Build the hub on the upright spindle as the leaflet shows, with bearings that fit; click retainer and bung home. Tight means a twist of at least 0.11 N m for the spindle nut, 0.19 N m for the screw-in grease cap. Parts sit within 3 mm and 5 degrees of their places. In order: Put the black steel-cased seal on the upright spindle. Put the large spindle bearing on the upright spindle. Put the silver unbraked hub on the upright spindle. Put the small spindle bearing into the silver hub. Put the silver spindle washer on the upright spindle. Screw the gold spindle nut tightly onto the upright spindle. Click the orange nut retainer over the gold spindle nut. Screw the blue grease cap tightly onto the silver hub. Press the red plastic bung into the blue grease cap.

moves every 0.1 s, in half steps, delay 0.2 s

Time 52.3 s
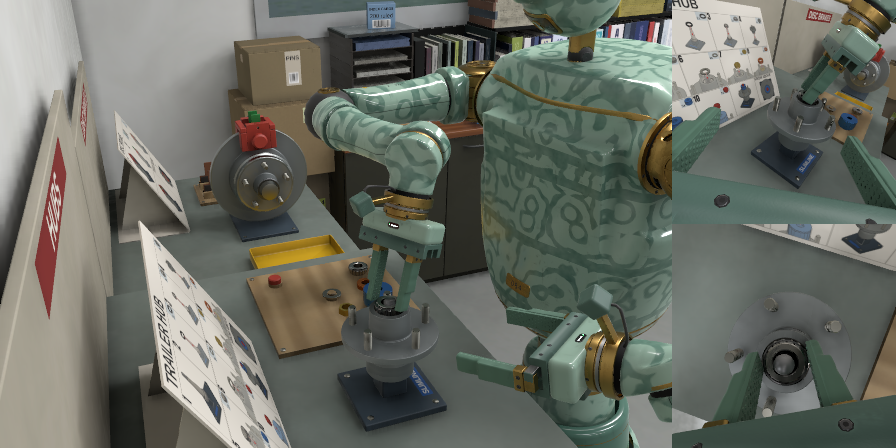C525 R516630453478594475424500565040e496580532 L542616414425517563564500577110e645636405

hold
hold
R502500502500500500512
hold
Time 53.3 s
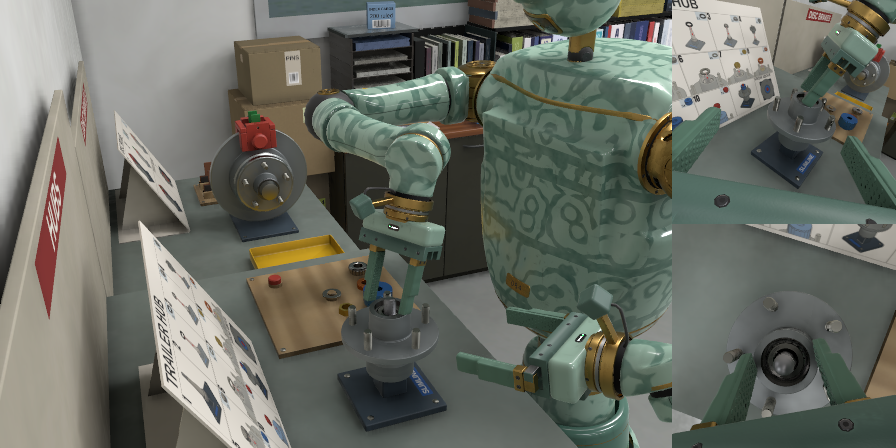C525 R516630452478594475424500565052e496580532 L542616414425517563564500577110e645636405

R493424523
R484448556
R473498586500502498496
R469528600502504498500
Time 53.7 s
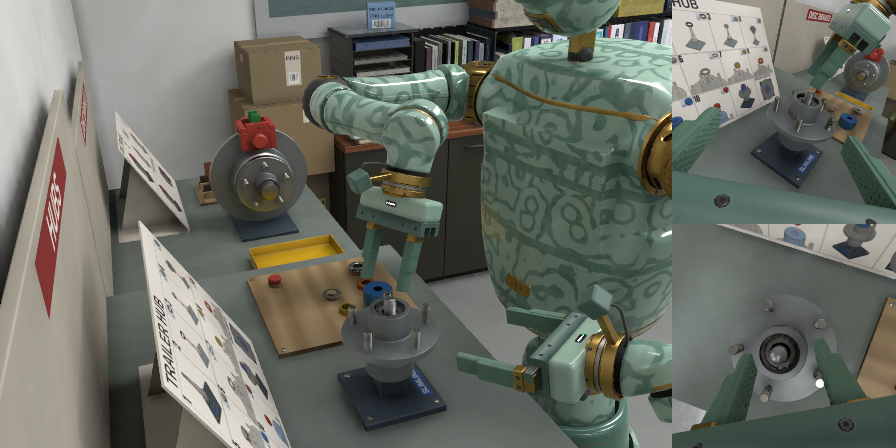C525 R513620461478594474424500565051e494573538 L542616414425517563564500577110e645635405

R468538600502506498500
R470544594
R472554592502504498500
R473560590502504498500
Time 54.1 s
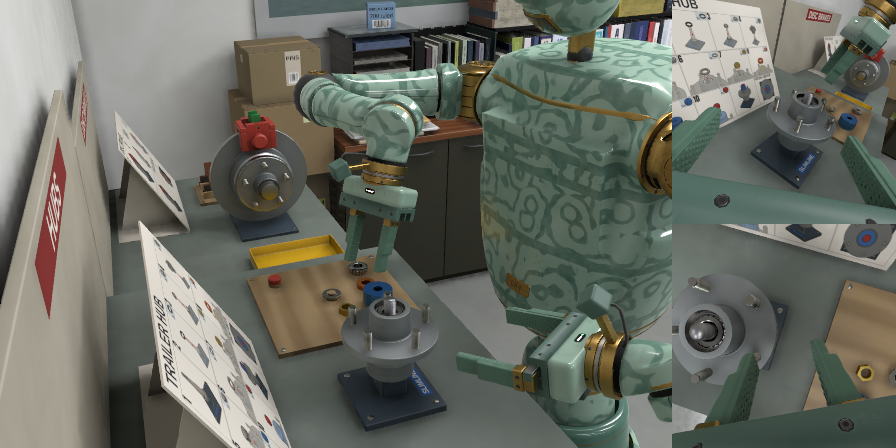C525 R507627479478594475426501567048e490579559 L542616414425517563564500577110e645636405

R473566586502506498500
R474566582
R474568582502504500500
R475566580502504500500
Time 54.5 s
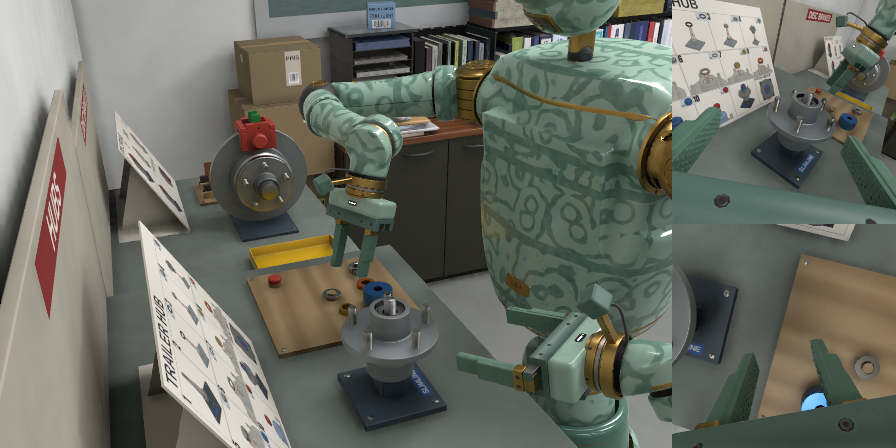C525 R501641498479595477428501569048e493588580 L542616414425517563564500577110e645636405

R475566580502504500500
R475564577502504500500
R479558571500504500500
R486538546
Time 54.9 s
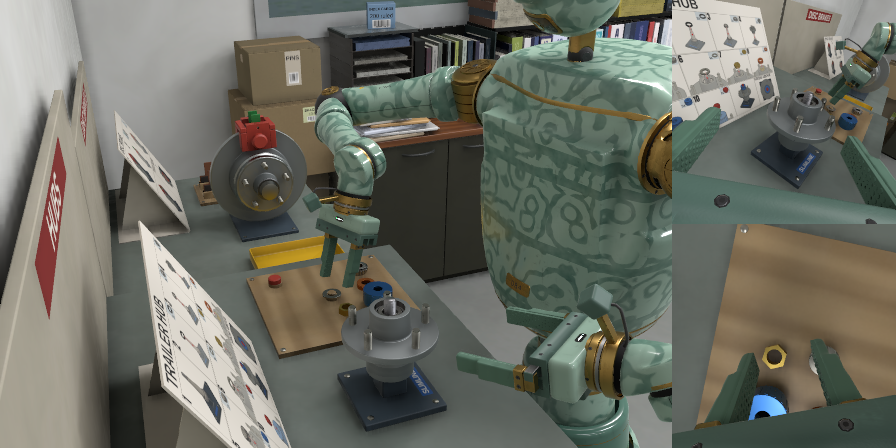C525 R496656515478595478430500571048e501595599 L542616414425517563564500577110e645636405

R493516521
R499504506
hold
hold
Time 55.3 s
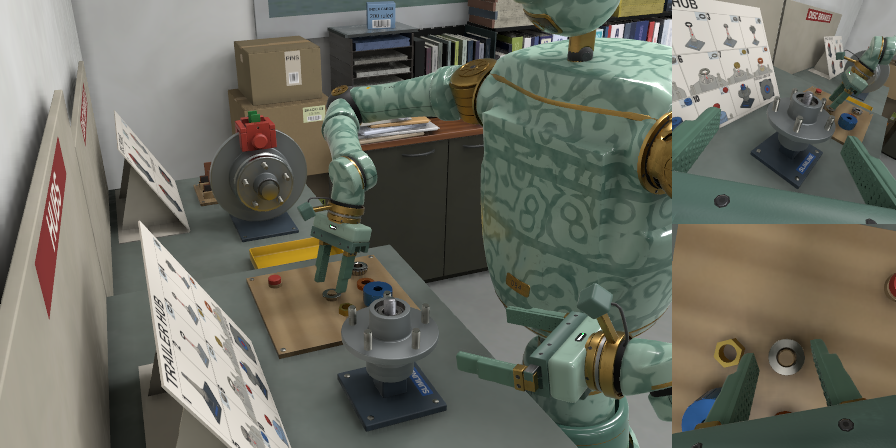C525 R494661521478595478431500572048e505596605 L542616414425517563564500577110e645636405

hold
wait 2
R500498498
hold
hold
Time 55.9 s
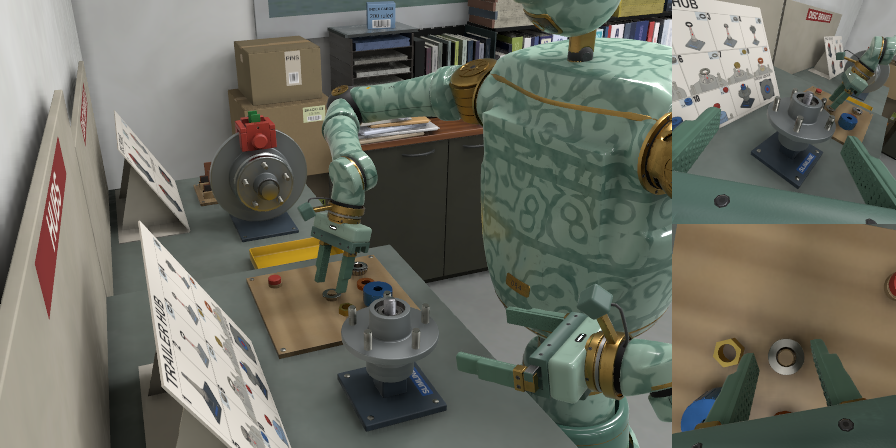C525 R494661521478595478431500572048e504596605 L542616414425517563564500577110e645636405

hold
R500504500
R500512502502500500500
R500518502
R500518500
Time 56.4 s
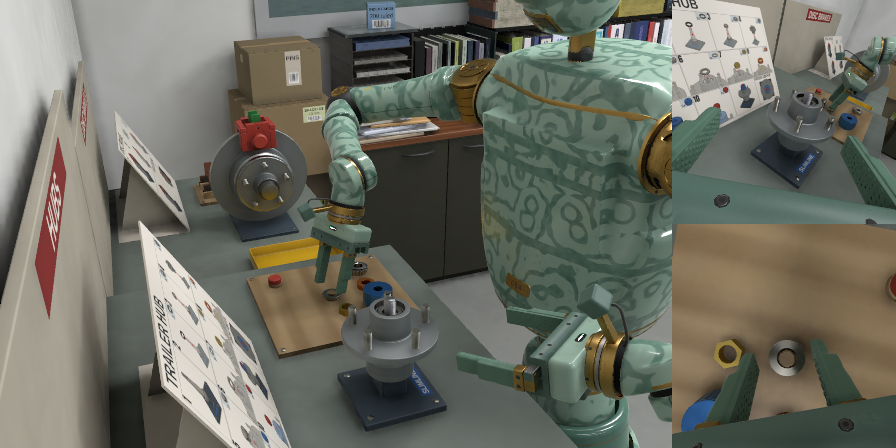C525 R494663521478595479431500572048e504596604 L542616414425517563564500577110e645636405

R502512500
R502506500
R500504500
hold
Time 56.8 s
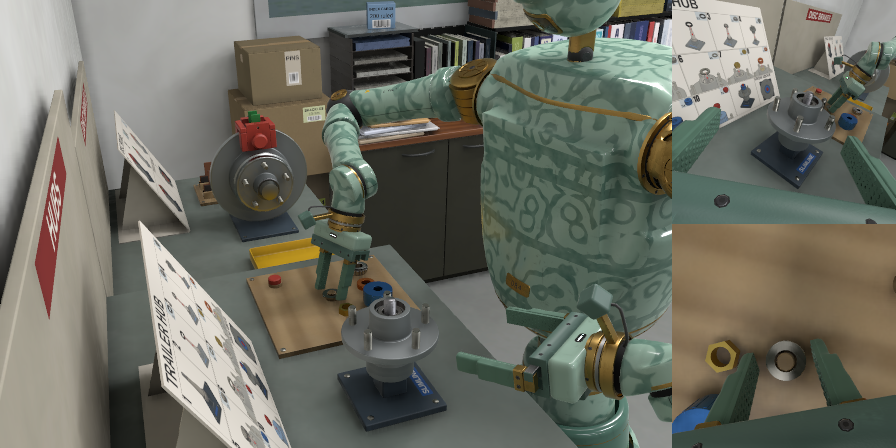C525 R494665521478595479431500572048e504598604 L542616414425517563564500577110e645636405

hold
R500498500500500500497
hold
R500498500500500500497
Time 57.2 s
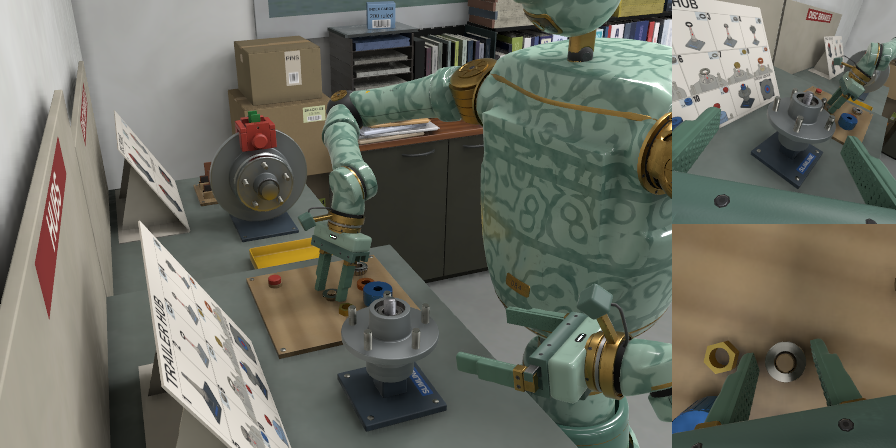C525 R494666521478595479431500572045e504598604 L542616414425517563564500577110e645636405

hold
R502500500500500500497
hold
R502500500500500500497
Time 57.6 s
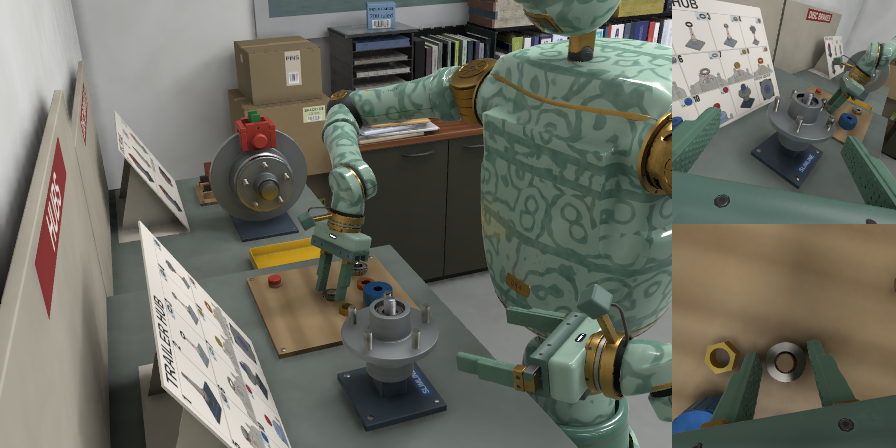C525 R494666521478595479431500572039e504598604 L542616414425517563564500577110e645636405

R500498500
R500498502500500500497
hold
R500500500500500500497
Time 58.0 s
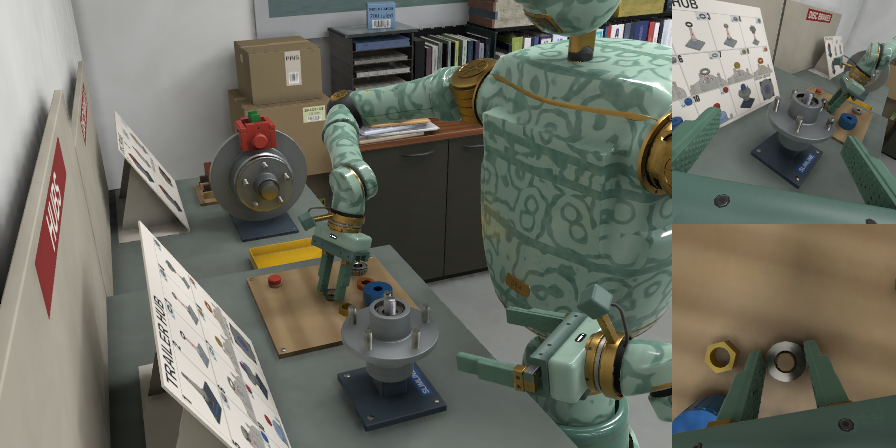C525 R494666521478595479431500572035e504598604 L542616414425517563564500577110e645636405

hold
R502500500500500500497
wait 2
R500498500
hold
R500492500
R500454500
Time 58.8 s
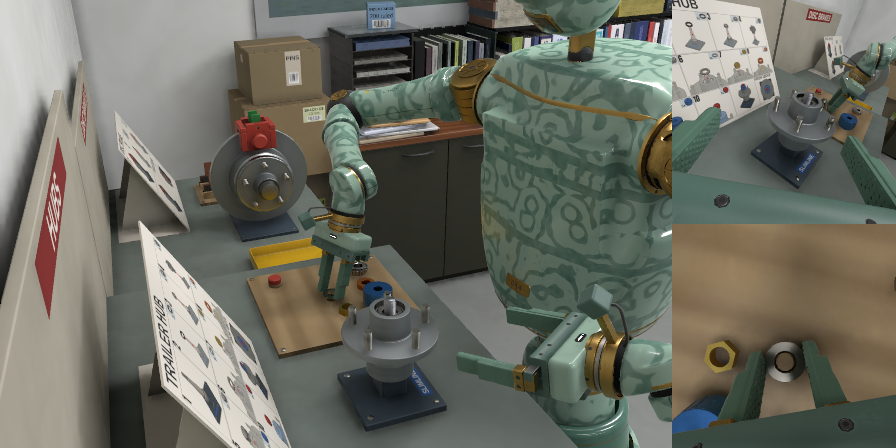C525 R494665521478595479431500572035e504598604 L542616414425517563564500577110e645636405

R503412497
R509398479
R515404460500498500500
R522422435500496498500
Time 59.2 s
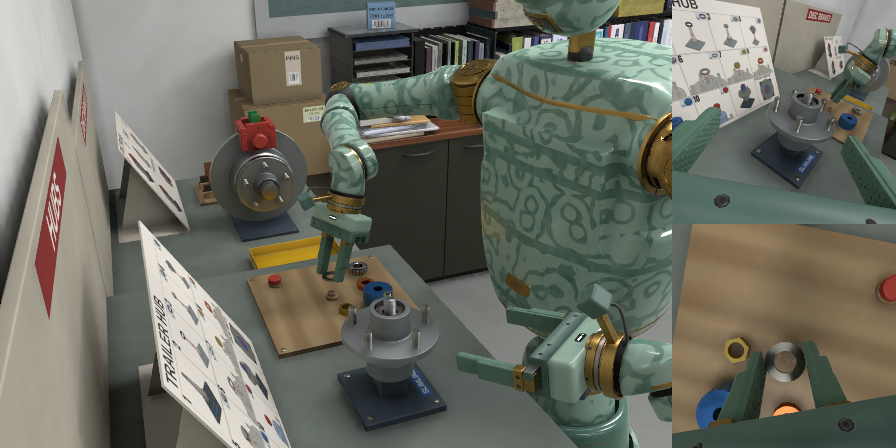C525 R494650519478595479431500572035e503592603 L542616414425517563564500577110e645636405

R528436416500496498500
R530448408500496500500
R532452407500496500500
R533454405500496500500
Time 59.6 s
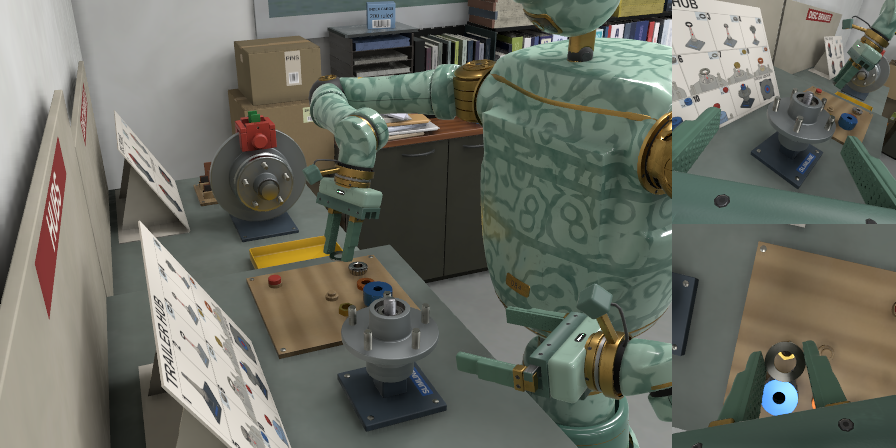C525 R500635500479595478428500570035e494585585 L542616414425517563564500577110e645636405

R533454405500496500500
R533456405498496500500
R533460405498494500500
R533472401
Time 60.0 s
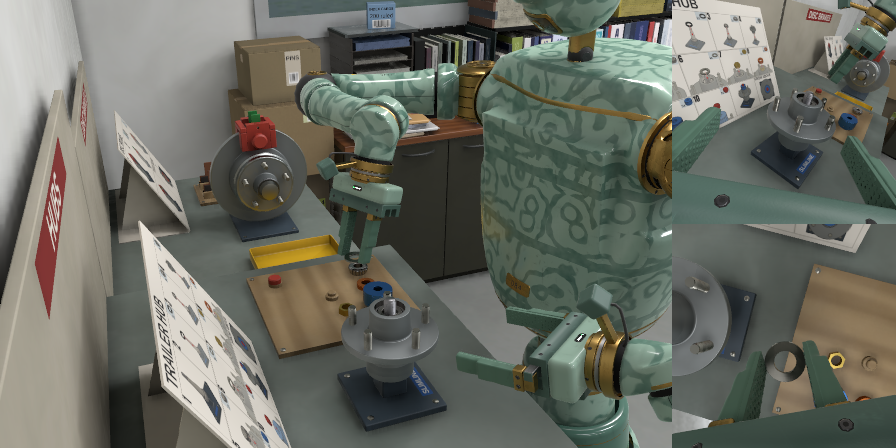C525 R506626482479595478427500568035e490577561 L542616414425517563564500577110e645635405

R534484399498496500500
R533498403498496500500
R529508412498496500500
R518508443
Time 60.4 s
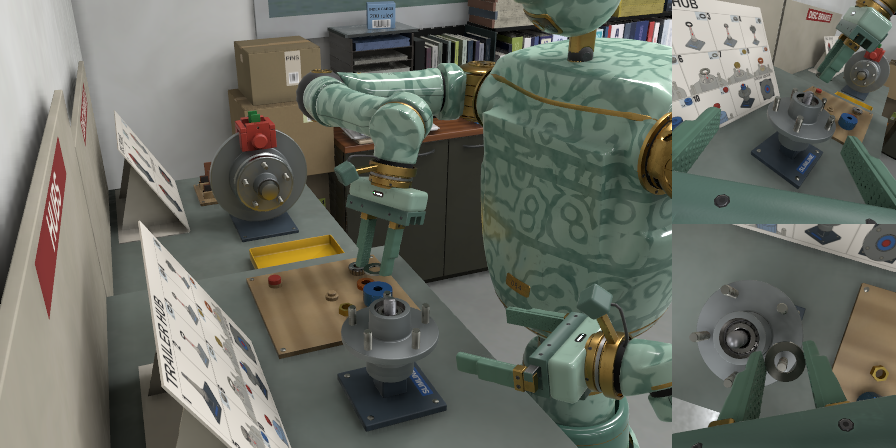C525 R513622460480595478425500566035e494574539 L542616414425517563564500577110e645635405

R507504475
hold
hold
hold
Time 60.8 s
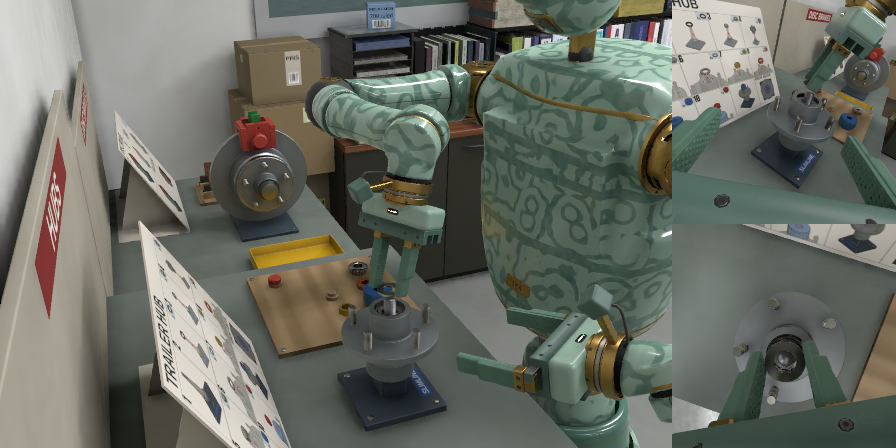C525 R516624453480595477424500565035e497575531 L542616414425517563564500577110e645635405

hold
hold
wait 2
R502500502
hold
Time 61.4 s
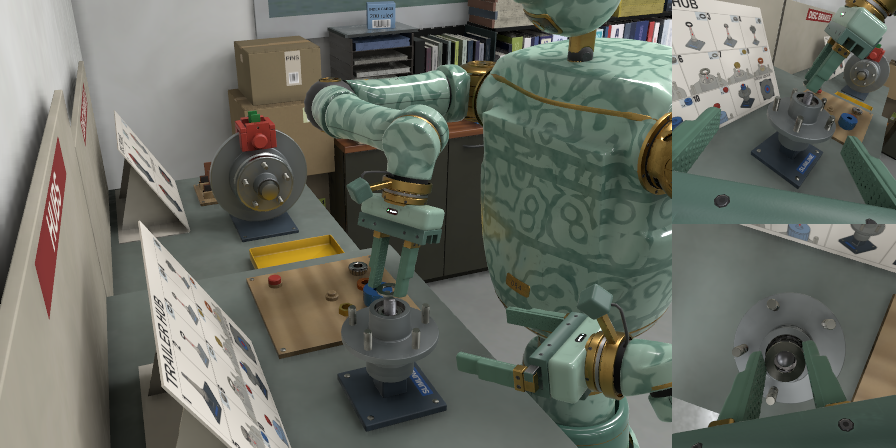C525 R516624453480595477424500565035e497575531 L542616414425517563564500577110e645636405

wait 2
R500504500
R498510498
R498514500
R500514500
R502514500
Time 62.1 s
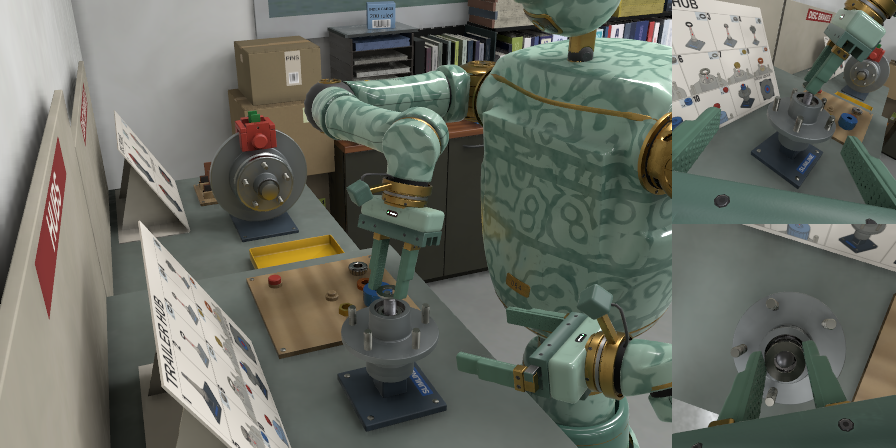C525 R515626453480595477424500565035e497576531 L542616414425517563564500577110e645636405

R502512500
R500510500
R498510502500500500497
R498506502
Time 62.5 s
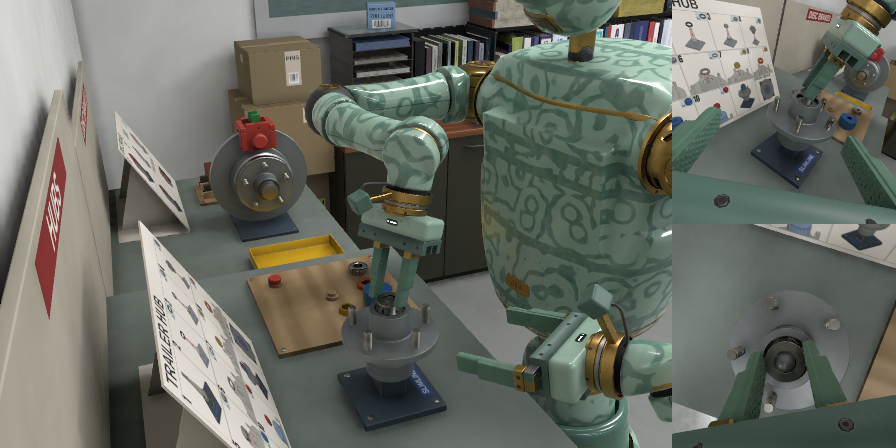C525 R516628452481595477424500565034e497578531 L542616414425517563564500577110e645635405

R498502502500500502497
hold
hold
hold
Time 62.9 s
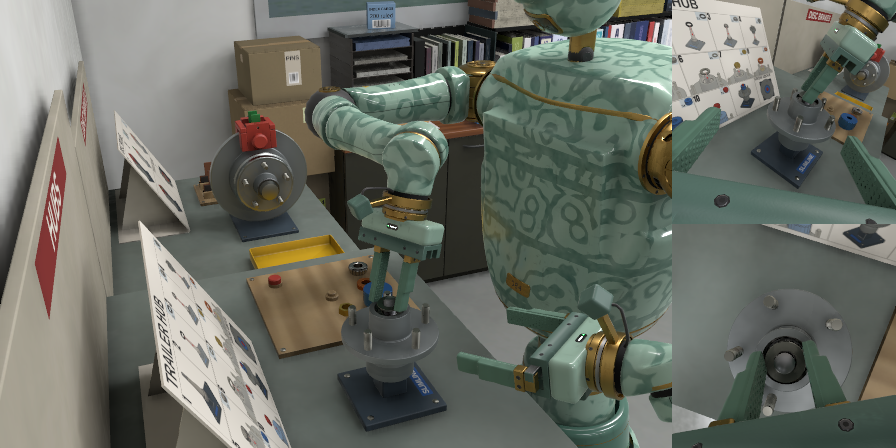C525 R516630452480595477424500565034e496579531 L542616414425517563564500577110e645636405

hold
R498498502500500500512
hold
hold
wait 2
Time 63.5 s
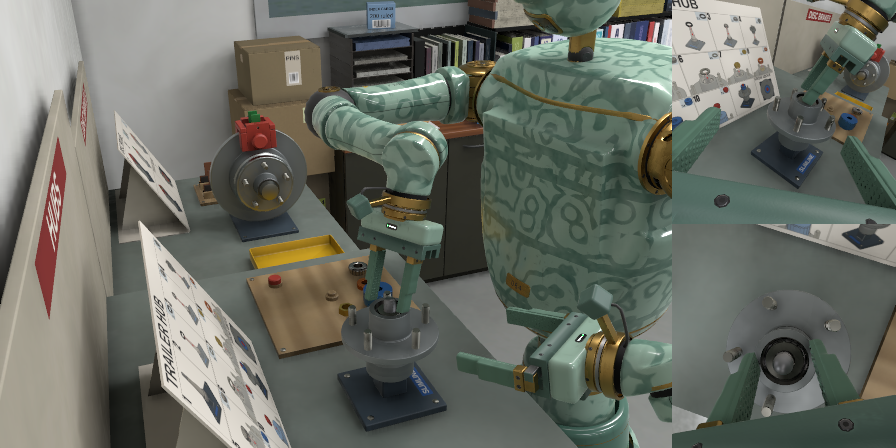C525 R515629453480595477424500565046e496579532 L542616414425517563564500577110e645636405

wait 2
R500460508
R495428523502498498500
R488454557507492495500
R480500586512484492497
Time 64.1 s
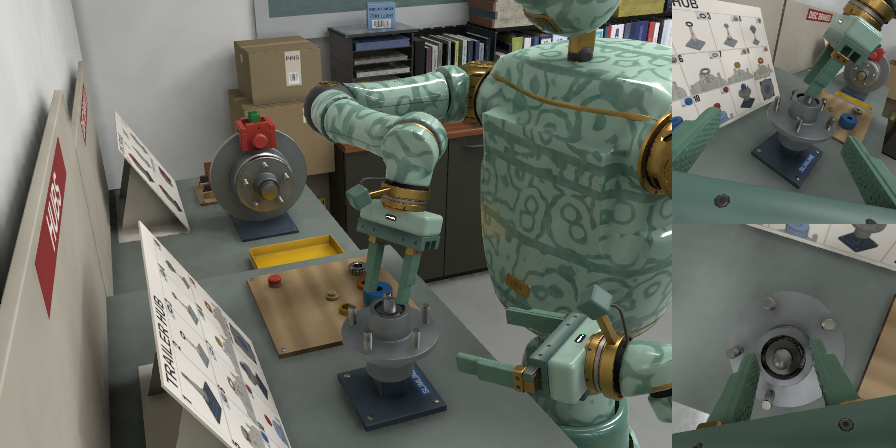C525 R515622455481595477424500564046e496573534 L542616414425517563564500577110e645635405

R475528597512480490500
R475538597512480490500
R478548593514478493500
R479558590514478493500
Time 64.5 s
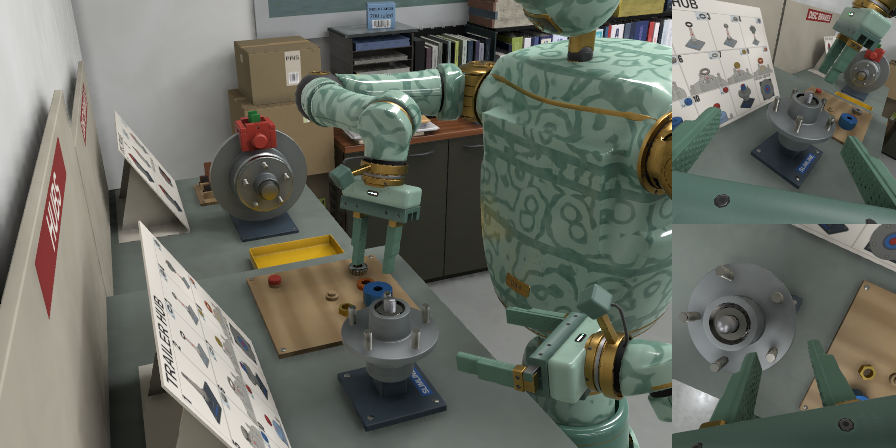C525 R510625474489598482416500554043e491577551 L542616414425517563564500577110e645636405

R480566584514480493500
R481570580513480495497
R482574576513480497500
R483574572513480497500
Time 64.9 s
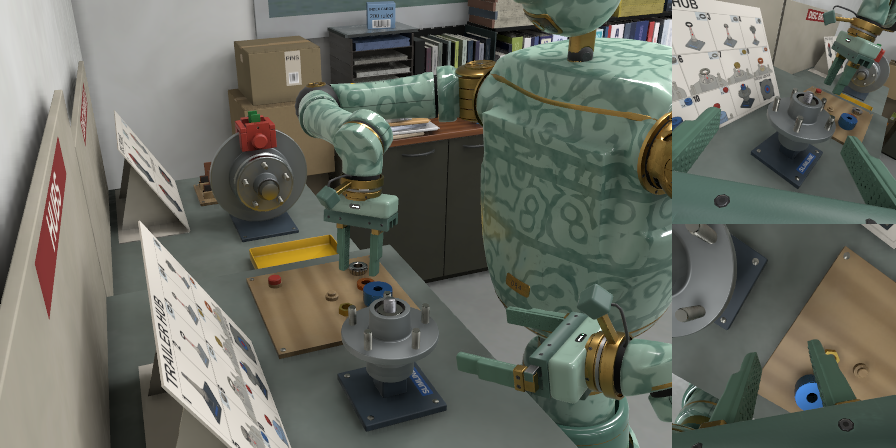C525 R506639492496599490408500540040e491587568 L542616414425517563564500577110e645636405

R483572570513480497500
R482564564511482498500
R489540541506490499500
R496518518504496499500
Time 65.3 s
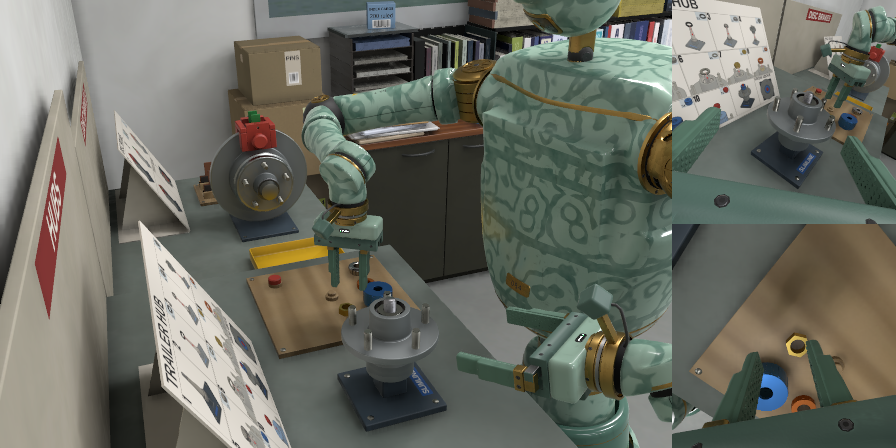C525 R502656508500600499403500525040e494596580 L542616414425517563564500577110e645636405

R499504504
hold
hold
R502522500500502502500
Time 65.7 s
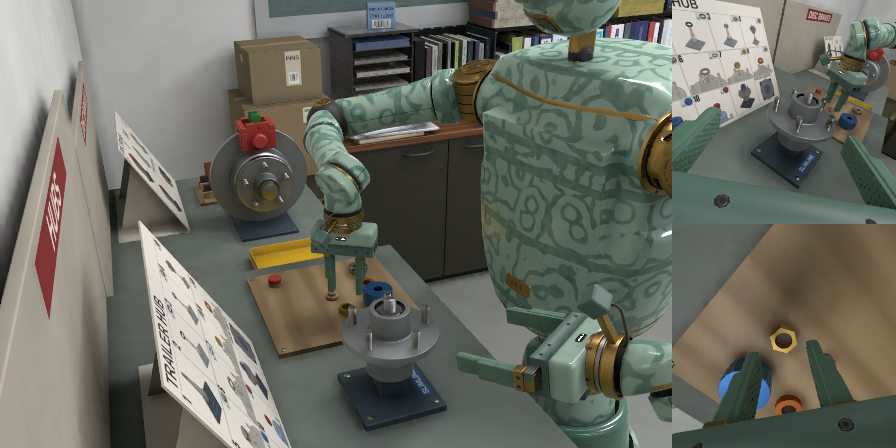C525 R501657509500600500403500524040e494597581 L542616414425517563564500577110e645635405

R500544500
R500544500498502500500
R500528500e510526502
R500516500
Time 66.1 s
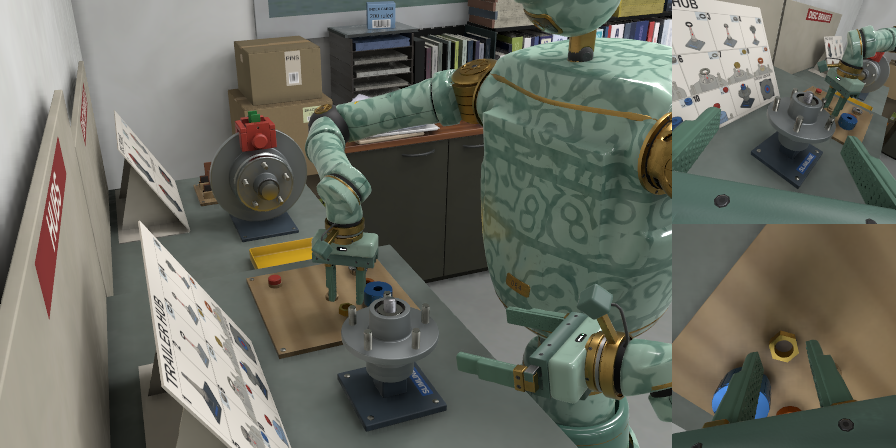C525 R501664509500600500403500525040e496601581 L542616414425517563564500577110e645636405

R500510500
hold
hold
R502498502500500500460
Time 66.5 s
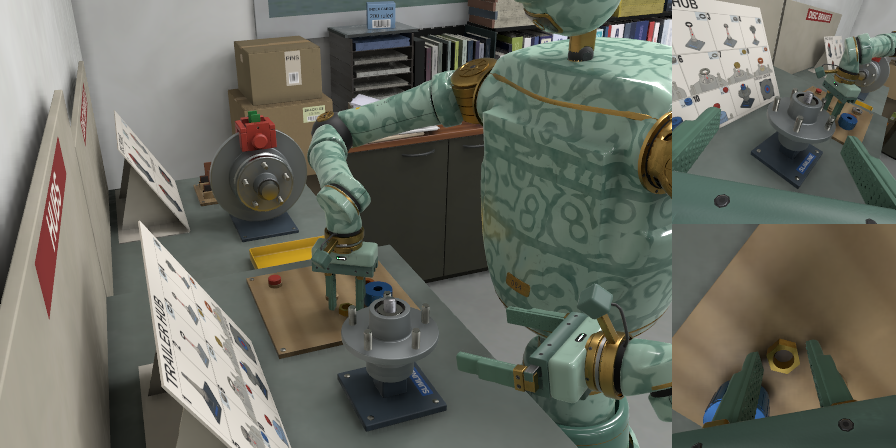C525 R501666509500600500403500525040e497604581 L542616414425517563564500577110e645635405

hold
hold
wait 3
R500452500
R502406498500498500500
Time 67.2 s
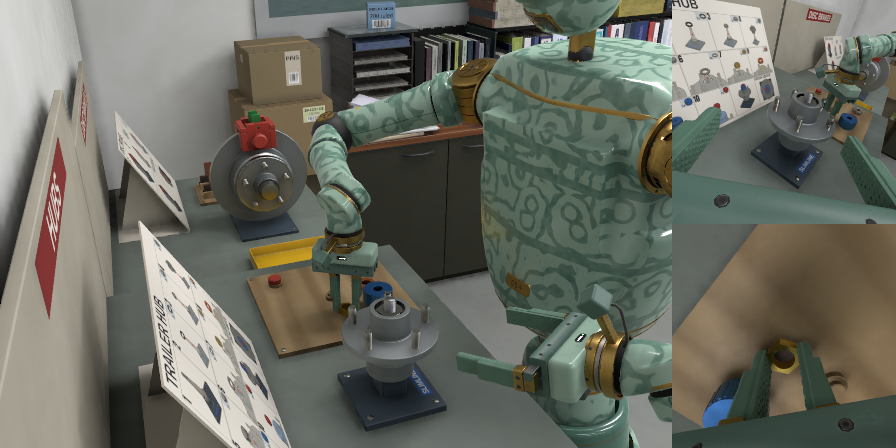C525 R501666509500600500403500525025e497604582 L542616414425517563564500577110e645635405

R507388487502488500500
R510394473502476500500
R515404450502470500500
R521418431500468500500
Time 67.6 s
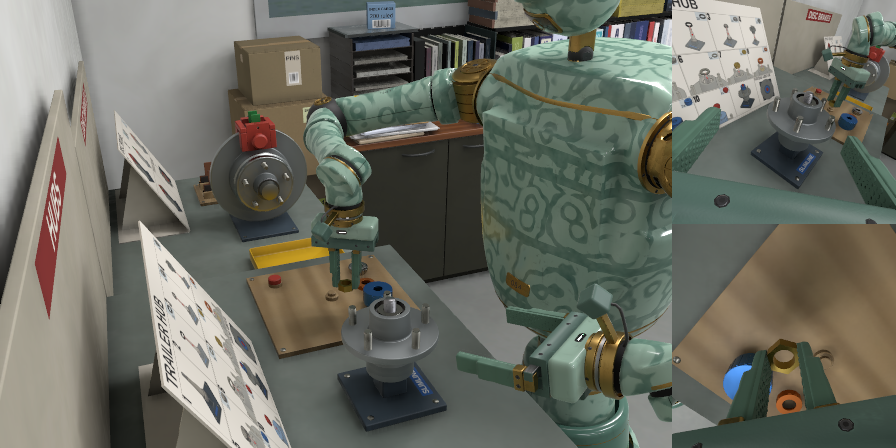C525 R502648508499600500402500519025e493591579 L542616414425517563564500577110e645635405

R526432416500470500500
R528444408500470500500
R528450406500470500500
R529454404498470500500
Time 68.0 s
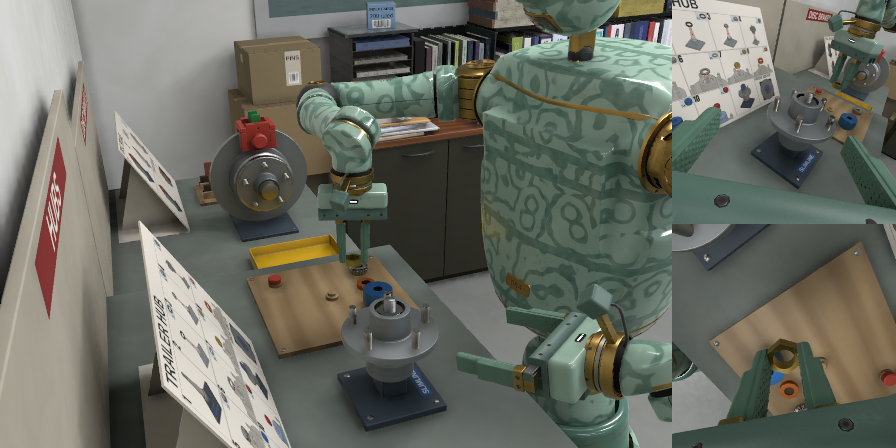C525 R506631492499600500400499496025e490581559 L542616414425517563564500577110e645635405

R530466400498470500500
R530478396498470500500
R530496398498472500500
R526508409498474502500
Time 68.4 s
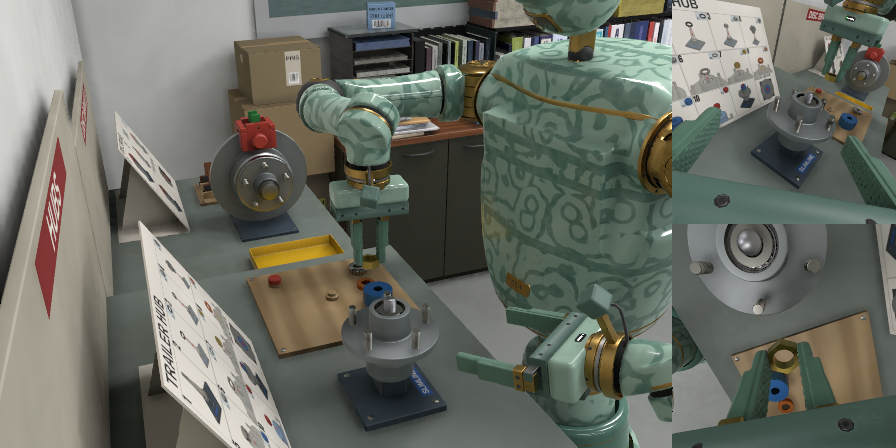C525 R513623468500600501404501471025e494577537 L542616414425517563564500577110e645635405

R516510442498482502500
R507504475
hold
hold
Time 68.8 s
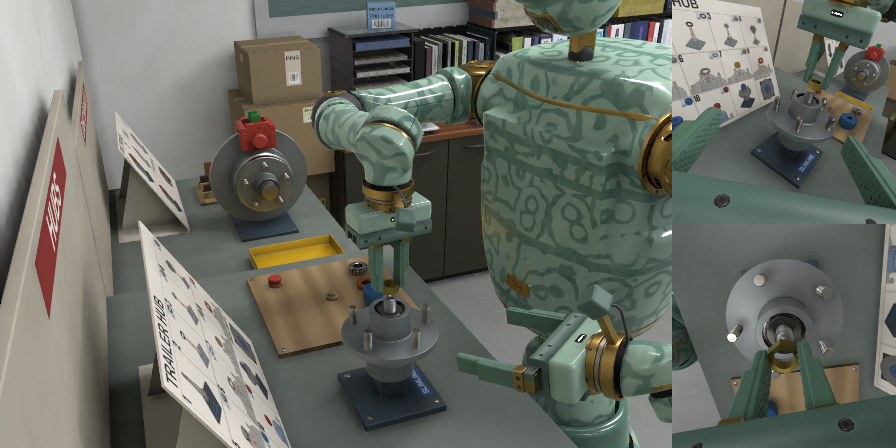C525 R517624454500600501409500458025e500580524 L542616414425517563564500577110e645635405

R500500500
hold
hold
R500504500
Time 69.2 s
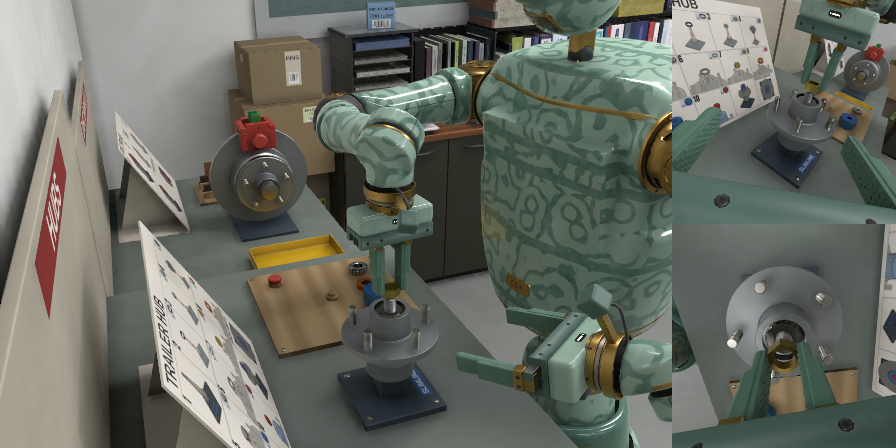C525 R517624454500600500409500458025e500580524 L542616414425517563564500577110e645635405

R500510498
R502516498
R502520500
R500518502
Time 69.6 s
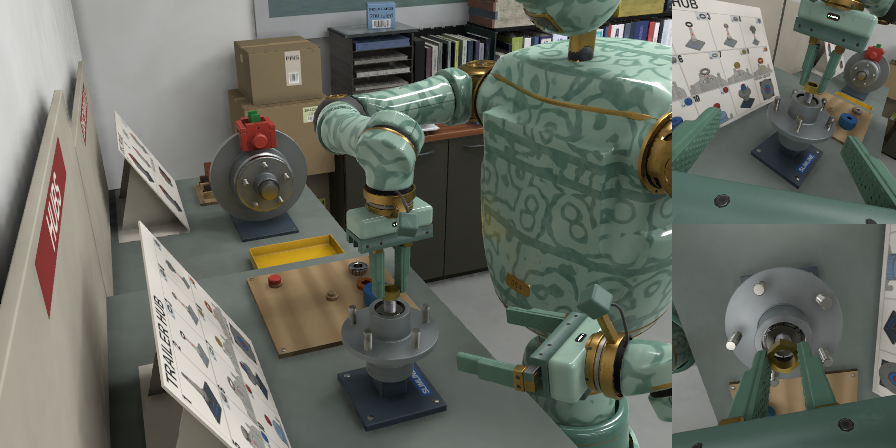C525 R517626453500600500409500458025e501581523 L542616414425517563564500577110e645635405

R500514502
hold
hold
hold
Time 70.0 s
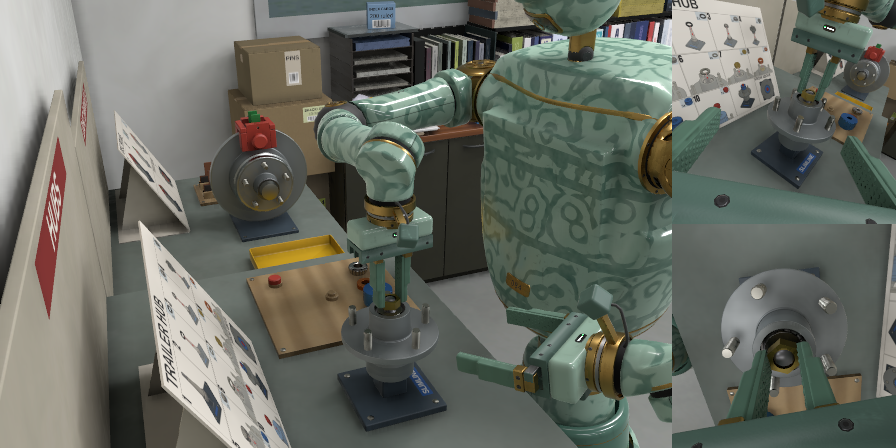C525 R517629453500600499409500459025e501583524 L542616414425517563564500577110e645635405

R500504500500548500500
R500504500500598500500
R500504500500618500500
R500504500500620498500
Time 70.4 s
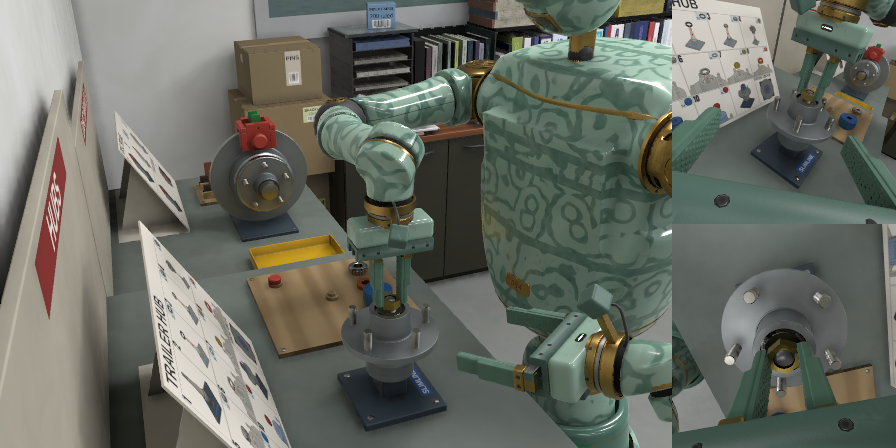C525 R517629453500600500400500492025e500580524 L542616414425517563564500577110e645635405

R502504500500618498500
R502504500500620498500
R502504500498620498500
R502504500498618498500
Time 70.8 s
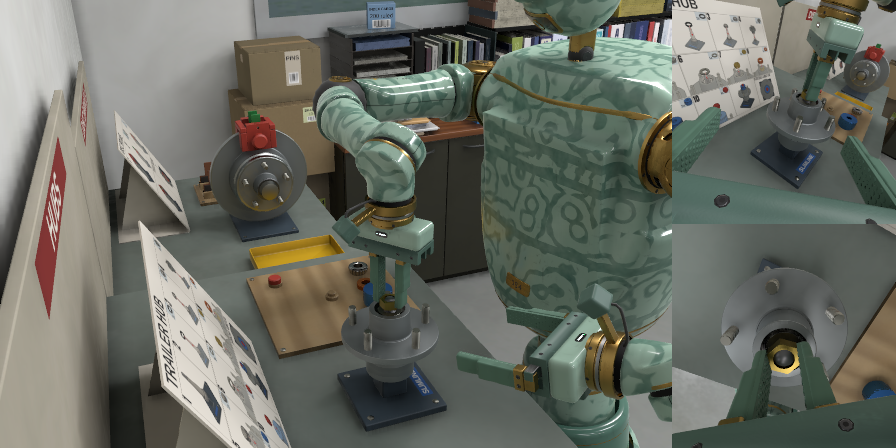C525 R517629453500600500432500574025e501571524 L542616414425517563564500577110e645635405

R502504500498618498500
R502502500498620498500
R502502500498620498500
R502502500498620498500e518454494 Le500502500
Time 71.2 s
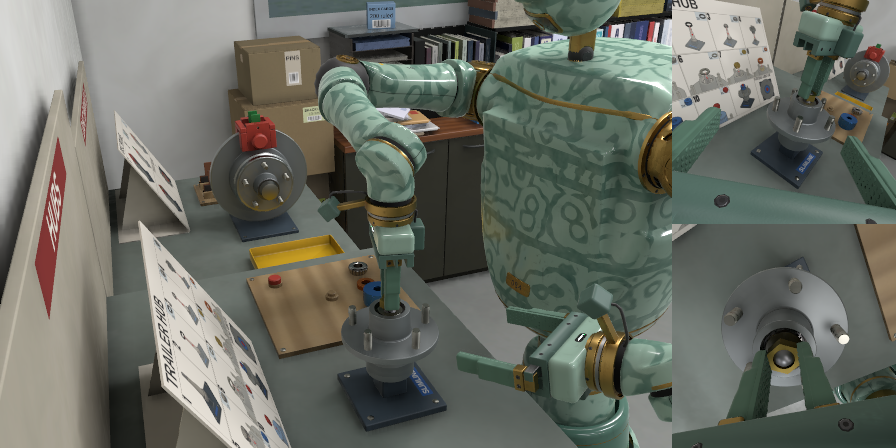C525 R517629454499600500514500599025e502562524 L542616414425517563564500577110e645635405

R504502501498620498500
R504502499500620498500
R504502499500618498500
R504502499498616498500
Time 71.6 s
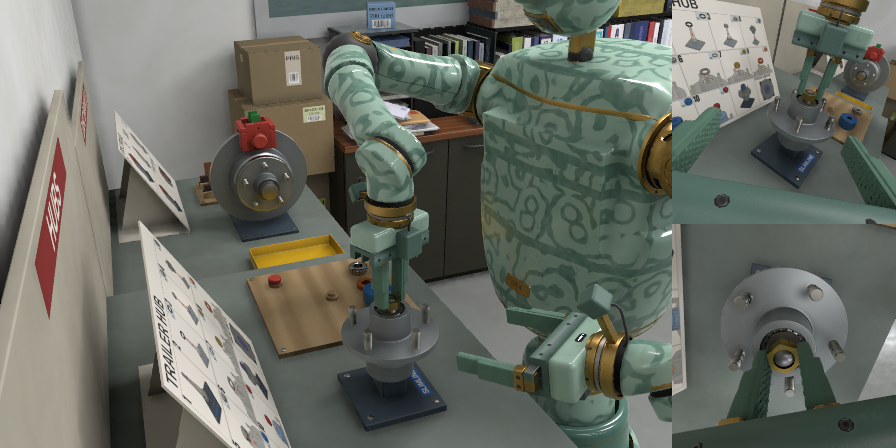C525 R516629454499600500587500549025e507553522 L542616414425517563564500577110e645636405

R504502501498616498500e518474492
R504502501498618498500e505494495
R504502499498618498500e500500500
R504500499498618498500e500500500
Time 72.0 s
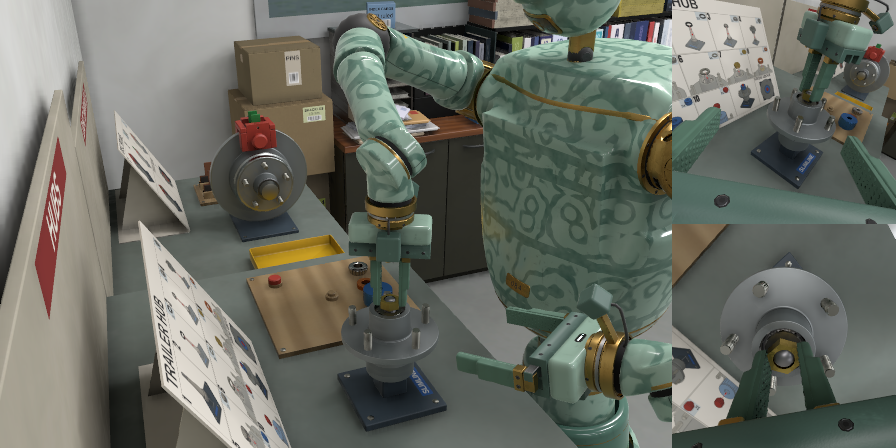C525 R516629454499600500588501453025e510547521 L542616414425517563564500577110e645636405

R504500499498618498500e497502503
R504500499498618498500e496506501
R504500499496618499500e495504503
R504500499496612499500e495504503
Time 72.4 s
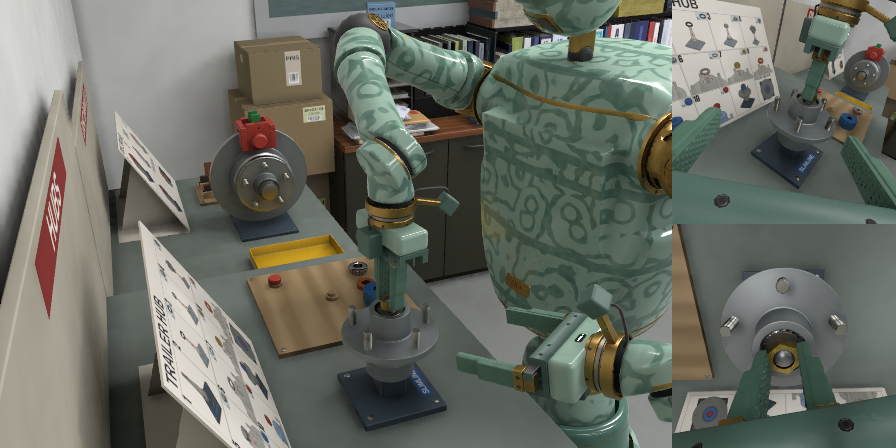C525 R516629454499600501530501405025e510547520 L542616414425517563564500577110e645636405

R504500501498568498500
R504500501498524498500
hold
hold
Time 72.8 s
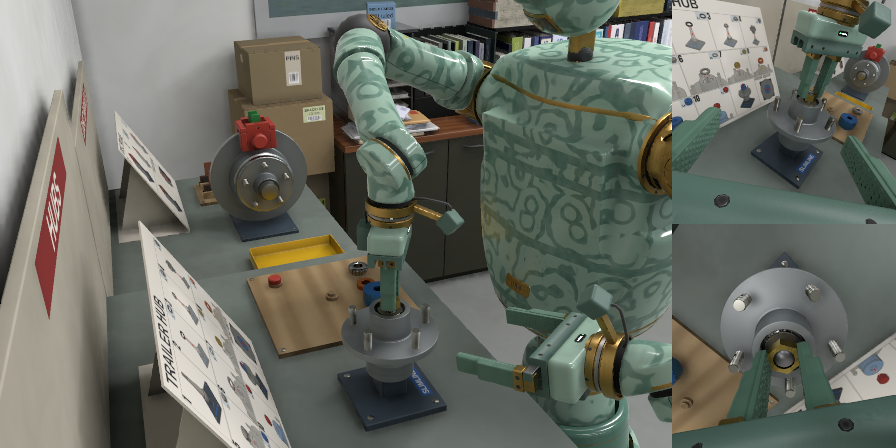C525 R516629454499600501476500403025e510547521 L542616414425517563564500577110e645636405

R504500499498498500521
hold
hold
hold
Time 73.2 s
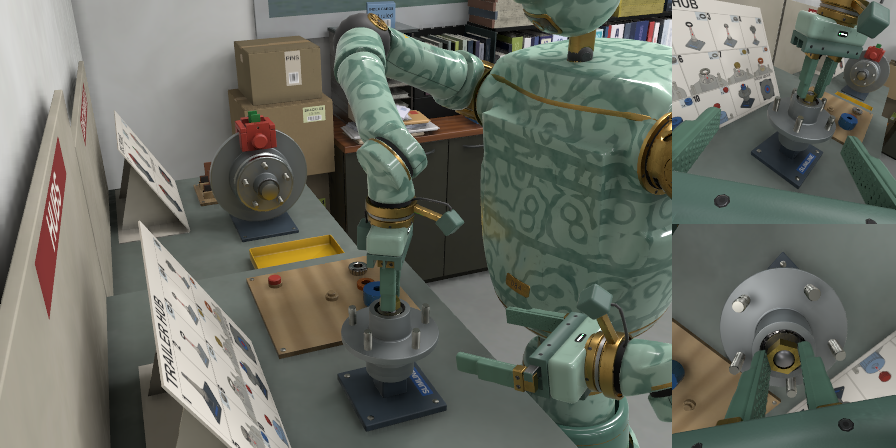C525 R517629453499600500476500403046e510547520 L542616414425517563564500577110e645636405

R500498502500490500500
R498498502500450500500
R498498502500408500500
R498500502500388500500
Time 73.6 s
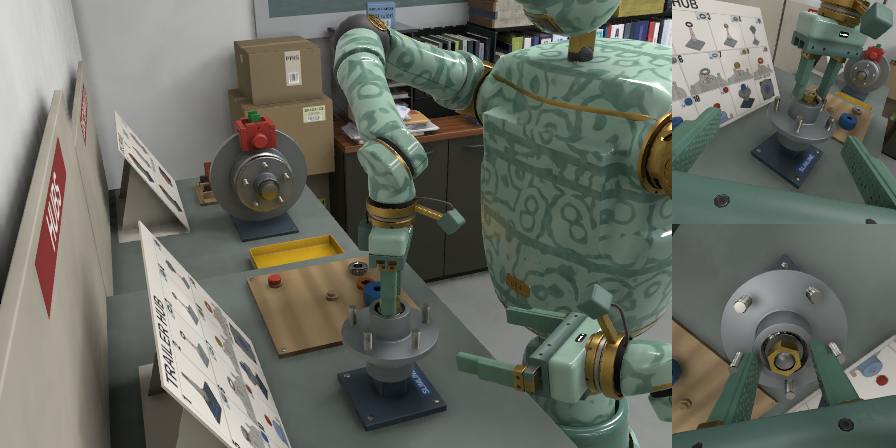C525 R517629453499600500492500400046e509549521 L542616414425517563564500577110e645636405

R500500502500386500500
R500500500500386502500
R500500500502384502500
R500500500502386502500
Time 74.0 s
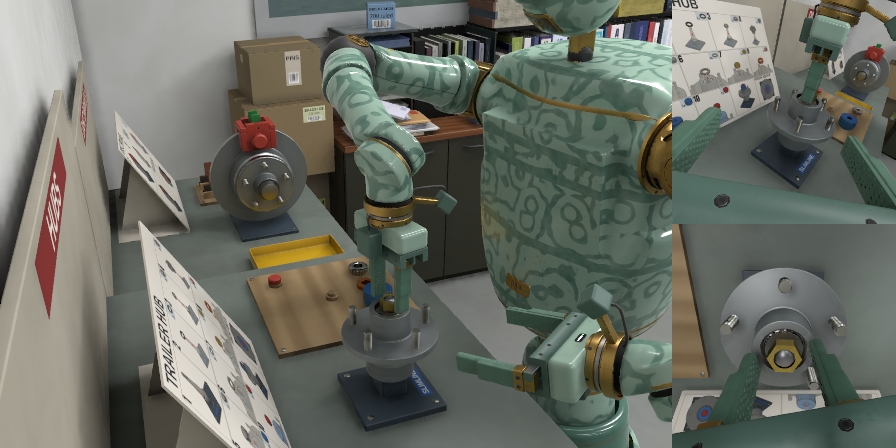C525 R517629453500600499570500429046e504558524 L542616414425517563564500577110e645636405

R500500500500386500500
R502500502500386500500
R502500502502386502500
R500500500502386502500
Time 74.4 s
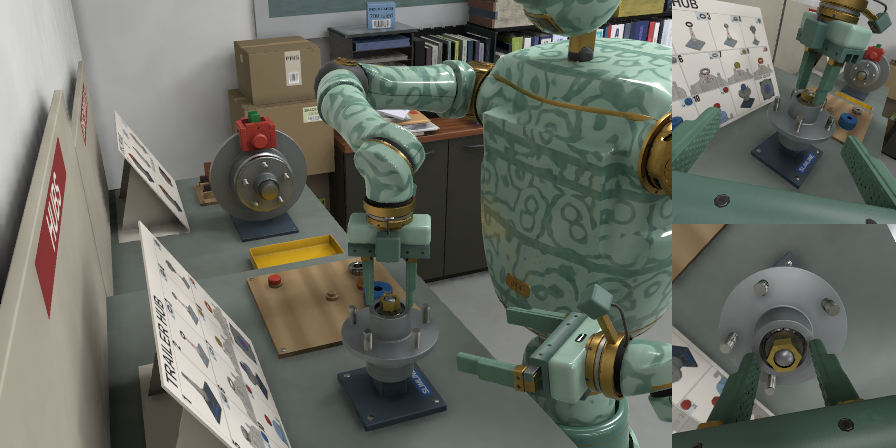C525 R517629454500600500600500508046e501568524 L542616414425517563564500577110e645636405

R500500500500386502500
R502500500500384500500
R500500502500384502500
R500500500500386502500
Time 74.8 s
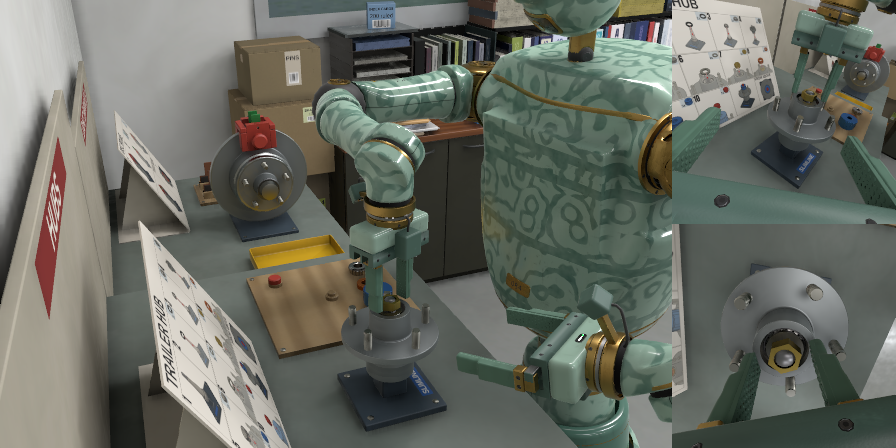C525 R517629453500600500549500587046e500576524 L542616414425517563564500577110e645636405

R502500500502384502500
R502500500502386502500
R500500500500386502500e507544495
R500500502500384500500
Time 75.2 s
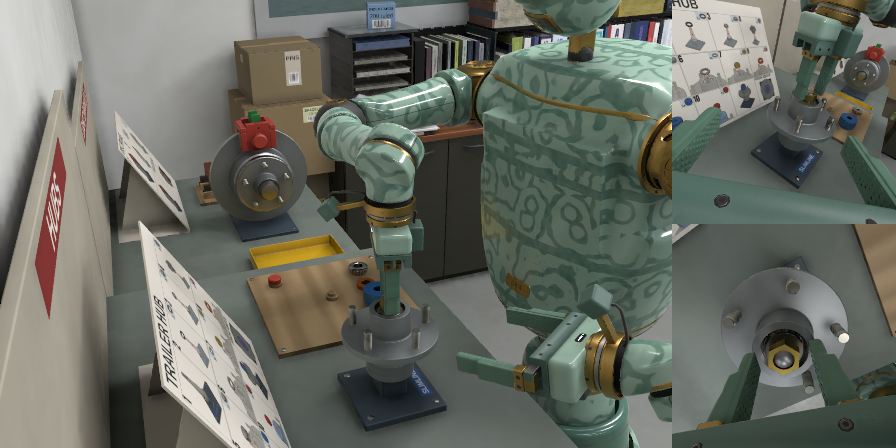C525 R517629453500600500475500597046e501584523 L542616414425517563564500577110e645636405

R502500502500386500500
R502500500500386502500
R502500500500386502500
R502500500502384502500e507516495
